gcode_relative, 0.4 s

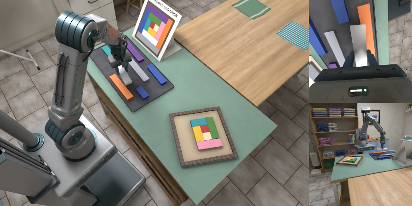R 472 163 101, 0 1 -100, -95 31 0, 39. Base. Camera 64 -461 973, 38 35 -86, 69 -73 1

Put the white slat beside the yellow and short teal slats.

G91 G1 X-2.7 Y-94.9 Z6.7 A-0.4 B-0.2 C-4.1 S33.7
